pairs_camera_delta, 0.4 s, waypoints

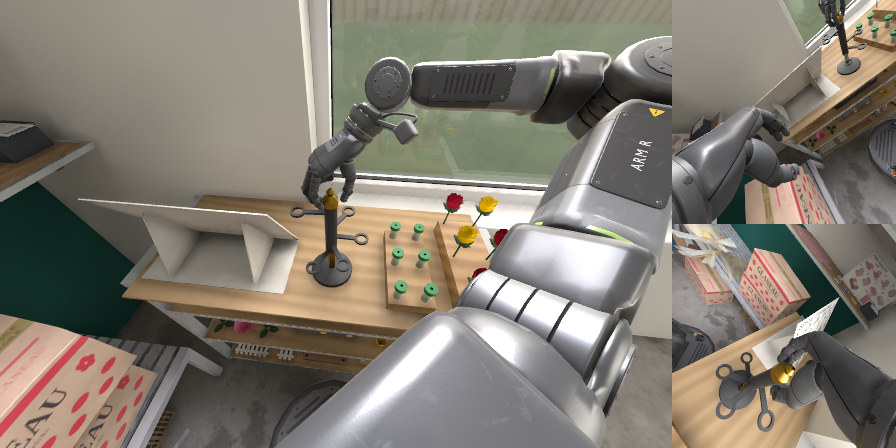R -9 -52 471, 1 69 73, -96 22 -20, 37, tips 15 20 124, 24 72 125, 6 73 125, -10 40 62, -21 39 55. L -430 122 141, 0 69 73, -17 72 -68, 46, tips 15 -16 124, 24 -77 126, 6 -77 125, -10 -40 66, -22 -39 60. Base. Head -35 47. Camera 588, 0 -69 -73

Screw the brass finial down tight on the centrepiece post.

R: position x=-2 y=-1 z=+0 rotation rx=+0.0 ry=-34.5 rz=-36.7 thumb thumb_x=+0 thumb_y=+0 thumb_z=+0 index index_x=+0 index_y=+0 index_z=+0 middle middle_x=+0 middle_y=+0 middle_z=+0 ring ring_x=+0 ring_y=+1 ring_z=+3 little little_x=+0 little_y=+0 little_z=+4 | L: position x=-1 y=+0 z=+0 rotation rx=+0.0 ry=+0.1 rz=-0.1 grip=-1 thumb thumb_x=+0 thumb_y=-1 thumb_z=+1 middle middle_x=+0 middle_y=-1 middle_z=+1 ring ring_x=+0 ring_y=+0 ring_z=+0 little little_x=+0 little_y=+0 little_z=+0
